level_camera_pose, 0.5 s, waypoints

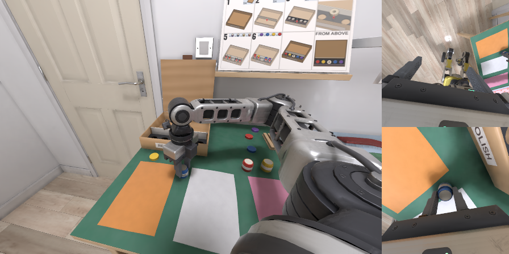R -26 337 303, 0 100 0, 59 0 81, 35. L -367 -9 -32, 0 100 0, 74 0 67, 110. Base. Head -42 30. Camera 369, 0 50 87, 100 0 0
R494584326500600500559500581035 L408498242500600500574500567110 B500500500 E500500

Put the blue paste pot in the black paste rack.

R494575326500600500559500581029
